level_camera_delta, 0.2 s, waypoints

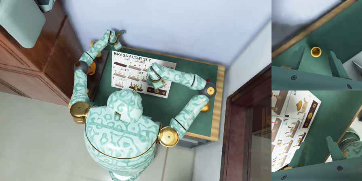R 84 1178 466, 1 100 0, 43 0 -91, 47. L -146 1359 848, 26 95 15, 49 0 -87, 58. Base. Camera 1444, -2 94 35, 100 2 0

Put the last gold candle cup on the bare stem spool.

R500500500 L500508500500500500490 B500500500
